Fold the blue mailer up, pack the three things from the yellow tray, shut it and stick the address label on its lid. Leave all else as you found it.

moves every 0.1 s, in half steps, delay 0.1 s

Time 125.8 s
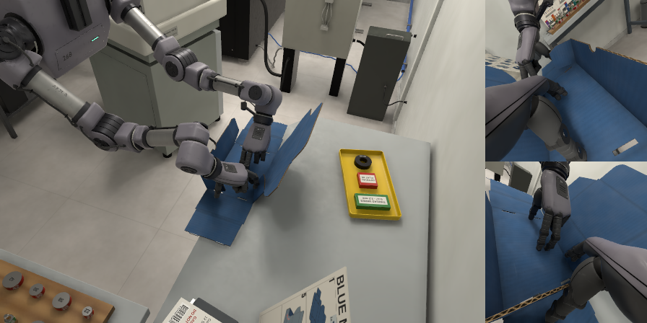C545 R495712434509600503595491531096t515488623i526604625m505607625r489540566l473538559e400680461 L507717468500600496538503592096t515513622i526395624m505394625r489460566l473462560e449660526

R497502501
R496504500
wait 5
Rm500499500
hold
hold
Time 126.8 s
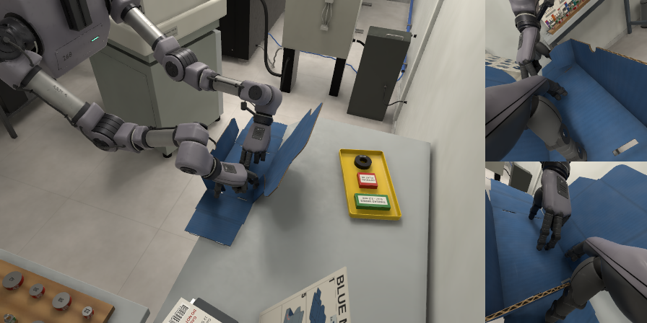C545 R494713434509600503594491531096t515488623i526604625m505607625r489540566l473538559e400681461 L507717468500600496538503592096t515513622i526395624m505394625r489460566l473462560e449660526

R490500497499498502500
R470500488499494502500 Lt500495501
R454502475500490500500
R447504460503486499500
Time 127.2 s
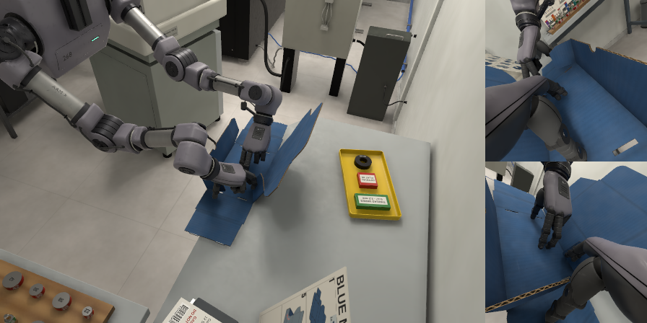C545 R492712432508600502594491533096t515488623i526604625m505606625r489540566l473538559e398682461 L507717468500600496538503592096t515512622i526395624m505394625r489460566l473462560e448660526

R448502444504482497500
R449496431503480495500
R445490425505482491500
R439488428507490488500 Lm500510502
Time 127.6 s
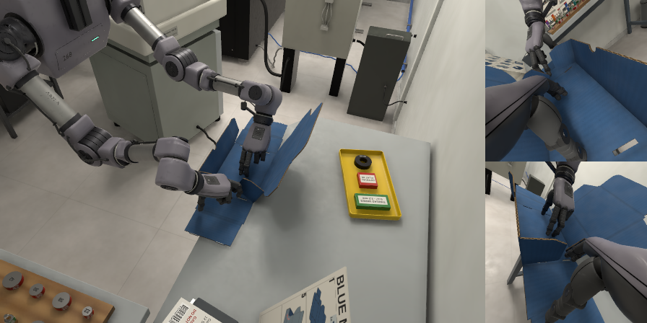C545 R481712421510599505589488545096t515488623i526604625m505606625r489540566l473538559e390685448 L507717468500600496538503592096t515512622i526395624m505394625r489460566l473462560e448660526

R433490434510498485500
R429490438511502483500
R439492449509504487500
R470498477
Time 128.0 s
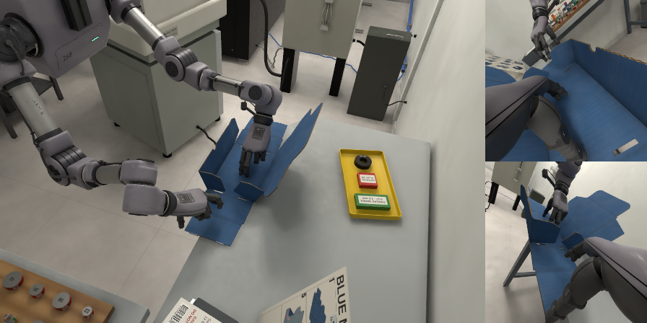C545 R468709406521597511585476547096t515488623i526604625m505606625r489540566l473538559e373687431 L507717468500600496538503592096t515513622i526395624m505394625r489460566l473462560e449660526

R493500496 Lm500509502
hold
R498502499500500500500
hold
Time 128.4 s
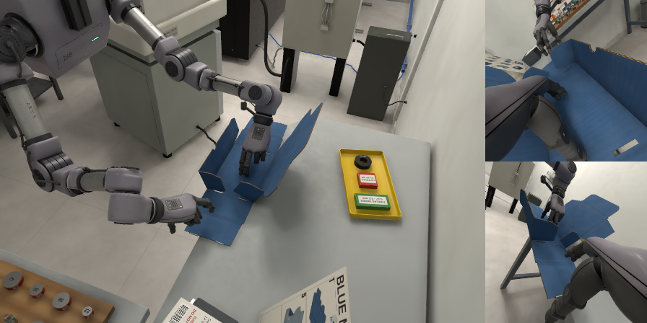C545 R464709403524596513585473546096t515488623i526604625m505606625r489540566l473538559e368687427 L507717467500600497538503592096t515512622i526395624m505394625r489460566l473462560e448660526

hold
hold
hold
Lm500509502
hold
hold
Lt501495501
hold
hold
hold
hold
hold
Lt500495501
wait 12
Rr500499503l500500501
Rr501499519l501497511
Rr499521547l499506534
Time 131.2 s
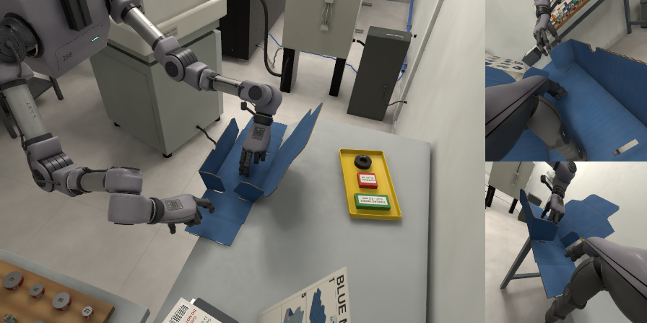C545 R464709403524596513585473546096t515488623i526604625m505606625r489540566l473538559e368687427 L507717467500600496538503592096t515512622i526395624m505394625r489460566l473462560e449660526

Rr496555552l493535547
Rr495560536l487563532
Rr496547509l489553512
Rr498517499l494530497
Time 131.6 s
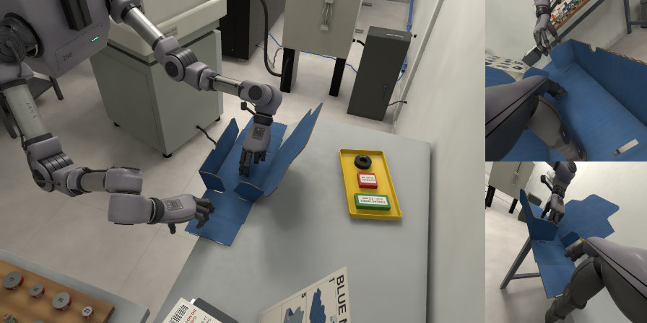C545 R464709403524596513585473546096t515488623i526604625m505606625r486585623l467568609e368687427 L507717467500600496538503592096t515512622i526395624m505394625r489460566l473462560e449660526

Rr499509498l498509497
Rl499506497
hold
hold
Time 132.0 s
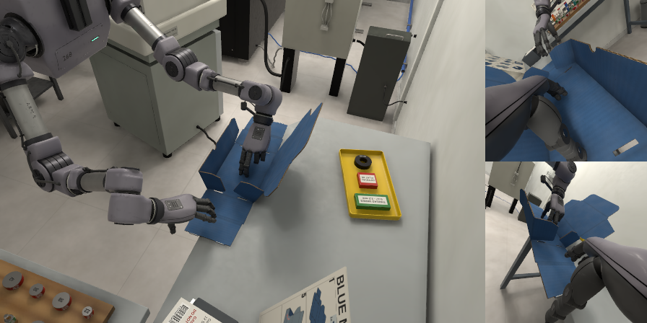C545 R464709403524596513585473546096t515488623i526604625m505606625r484604622l461598605e368687427 L507717467500600496538503592096t515512622i526395624m505394625r489460566l473462560e449660526

R510484503495488502500t500507501i500498500m500498500r500499500l500498501
R522466505487474502500t500510501i499495500m500494500r500495500l501495503
R528456506485470503500t500512501i499492500m500491500r501492500l502493504
R526460507484470505500t500511500i499491499m500490500r501490500l502492504
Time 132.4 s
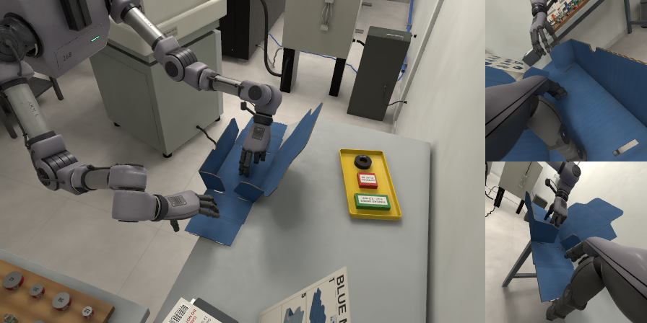C545 R467705403522597511580475555094t515494624i525601626m505604625r484604622l461600605e374684427 L507717467500600497538503592096t515512622i526395624m505394625r489460566l473462560e449660526

R526460507484470505500t500511500i499491499m500489500r501490500l502491503 Lm500508502
R530462512485470506500t500511500i499490500m500489500r501489500l502491502
R541470538488472505500t500511500i499490500m500489500r501489500l502491501
R553480565490476506500i499489500m500489500r501489500l502492499
